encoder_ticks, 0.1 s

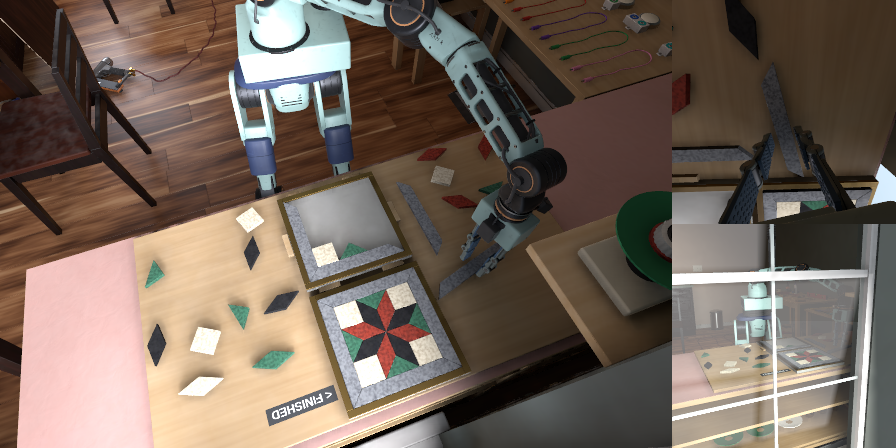R joints -48 83 -48 39 43 70 85, 622 345 54, 6 -12 -99, 90 43 0, 37. Torso joints 385. Base. Camera 960 16 870, -51 5 -86, 16 99 -4
1505,2988,1502,2493,2535,2848,3015,37,385,0,0,2048

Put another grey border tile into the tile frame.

1510,2998,1503,2481,2536,2847,3025,37,385,0,0,2048
